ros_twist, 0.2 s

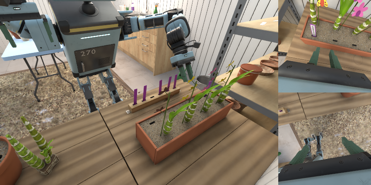R 325 -285 354, 0 0 -100, 0 -100 0, 110. L 643 278 168, 60 -1 -80, -2 -100 0, 32. Base. Camera 980 -227 501, -67 43 -60, 54 84 0

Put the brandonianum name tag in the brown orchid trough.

right_twist: {linear: {x: 0.000, y: 0.000, z: 0.000}, angular: {x: 0.00, y: 0.00, z: 0.00}}
right_gripper: {position: 0.110}
left_twist: {linear: {x: -0.094, y: -0.204, z: -0.002}, angular: {x: -0.03, y: -0.01, z: -0.02}}
left_gripper: {position: 0.032}
cmd_vel: {linear: {x: 0.000, y: 0.000}, angular: {z: 0.00}}
